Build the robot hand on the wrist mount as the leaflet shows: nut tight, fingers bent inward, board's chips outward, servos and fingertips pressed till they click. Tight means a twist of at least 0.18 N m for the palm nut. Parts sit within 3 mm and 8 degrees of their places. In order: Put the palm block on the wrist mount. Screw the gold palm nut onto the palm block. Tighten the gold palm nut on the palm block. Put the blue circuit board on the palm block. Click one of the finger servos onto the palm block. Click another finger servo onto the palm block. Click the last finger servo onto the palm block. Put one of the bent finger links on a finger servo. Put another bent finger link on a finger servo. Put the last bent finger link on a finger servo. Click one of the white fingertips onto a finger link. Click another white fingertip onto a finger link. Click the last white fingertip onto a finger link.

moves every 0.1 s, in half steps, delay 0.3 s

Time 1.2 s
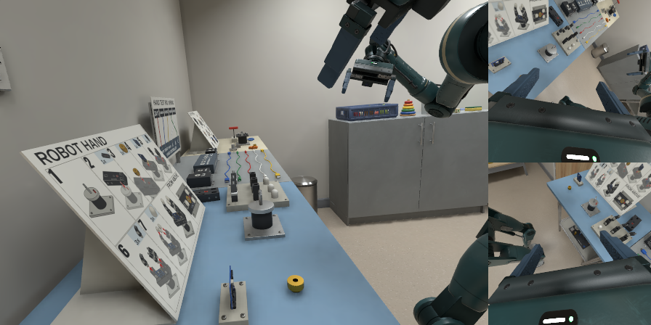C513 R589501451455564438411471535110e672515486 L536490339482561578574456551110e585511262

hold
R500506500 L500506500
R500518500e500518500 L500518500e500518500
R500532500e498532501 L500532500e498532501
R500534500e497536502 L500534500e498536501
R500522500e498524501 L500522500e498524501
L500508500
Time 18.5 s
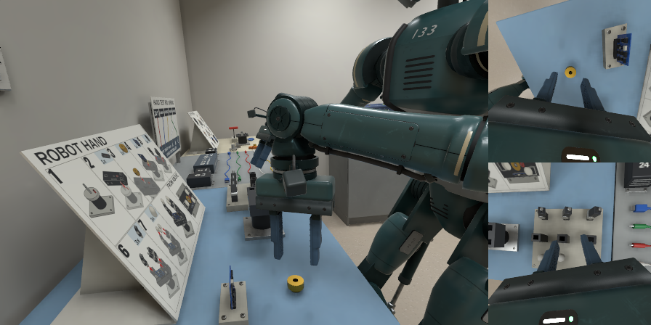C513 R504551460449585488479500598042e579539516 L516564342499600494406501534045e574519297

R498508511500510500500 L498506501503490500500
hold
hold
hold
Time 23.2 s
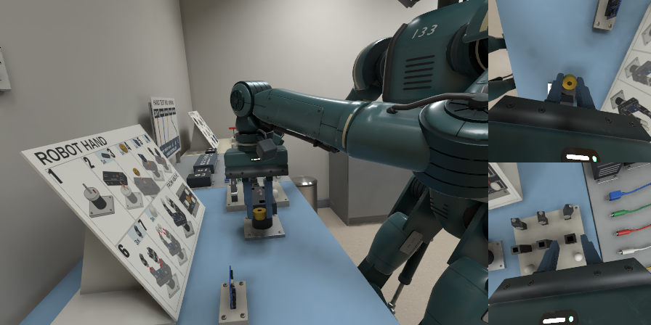C513 R504553468447585497496500600042e582539517 L504552372500600499400500502024e550511318

L504500574500488500500
L501516546
L501522522501496502500
L502516506
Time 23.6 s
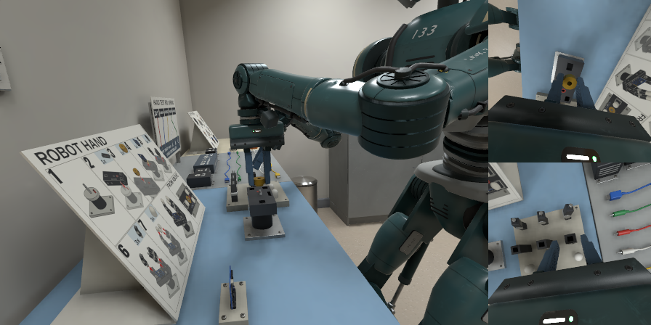C513 R504554468447585497496500600042e582540516 L505545392500600499400500492024e543508331

hold
hold
hold
L499502498500498500500
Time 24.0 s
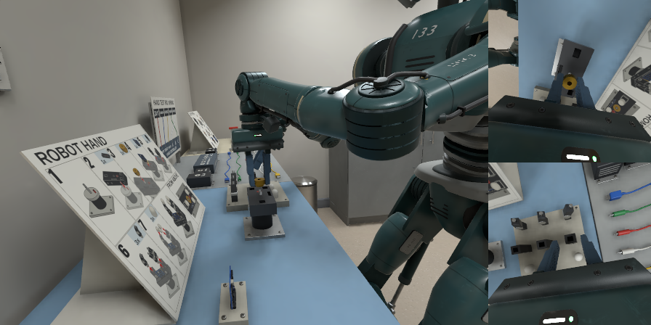C513 R504553467447585497496500600042e582540516 L506548396500600500401500489024e543509333

L497506500
L498510501
L500512500
L500512500
L500512500
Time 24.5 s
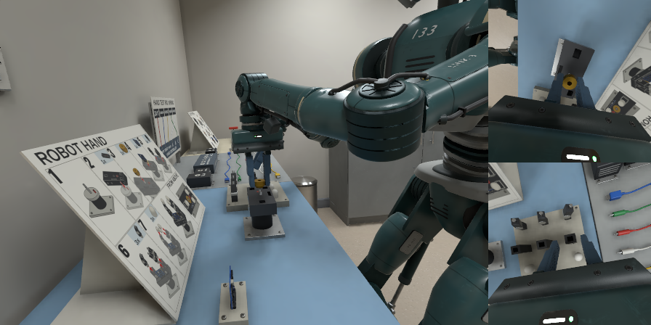C513 R504553467447585497496500600042e582540516 L505549396500600500401500488024e543510333

L500510500
L500508500
L500504500
hold
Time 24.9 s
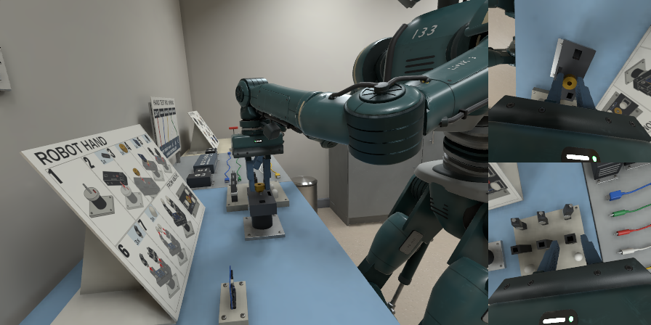C513 R504553467447585497496500600042e582540516 L505552396500600500401500488024e544511333

hold
L500504500500528500500
L500504500500558500500
L500504500500586500500
L500504500500604500500
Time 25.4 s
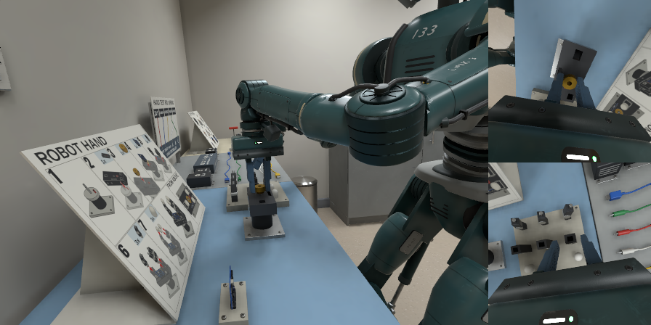C513 R504553467447585497496500600042e582540516 L505552396500600500401500488024e544511333

L500504500500610500500
L500504500500612500500
L500504500500614500500
L500504500500614500500
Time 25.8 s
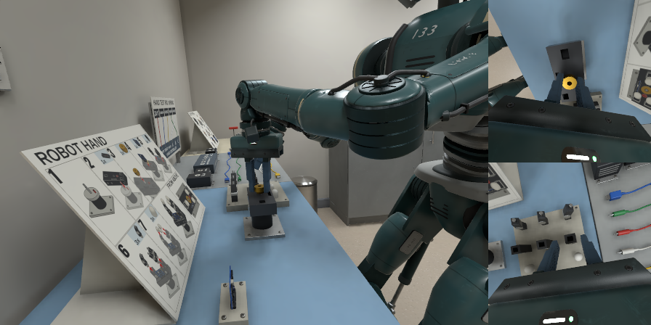C513 R504553467447585497496500600042e582540516 L505552396500600500410500544024e543508332

L502504499500614500500
L502504499500614500500
L502502499500614500500
L502502499500612500500
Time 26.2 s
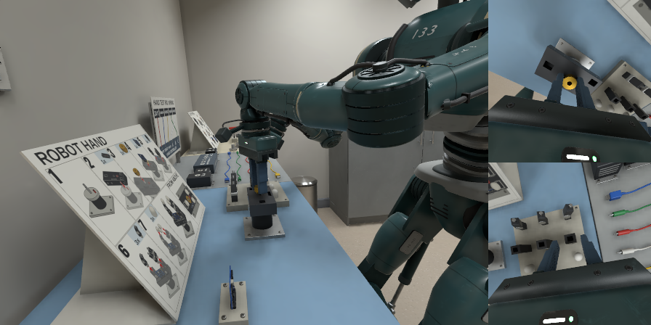C513 R504553468447585497496500600042e582540516 L505552397500600500482500598024e542504331

L502502499500612500500
L500502497500614500500
L500502497500614500500
L500502497500612500500
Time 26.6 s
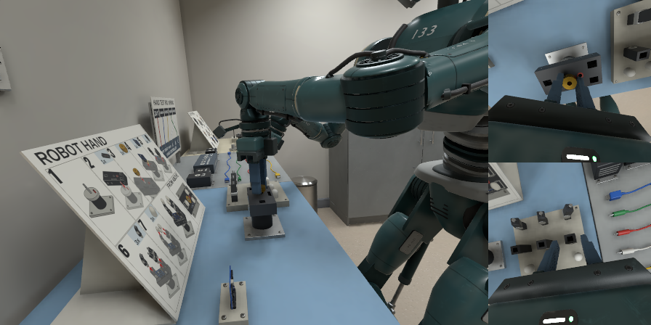C513 R504554468447585497496500600042e582540516 L505552397500600500552500585024e542502331

L500502497500612500500
L500502497500612500500
L500502497500612500500
L499502498500612500500
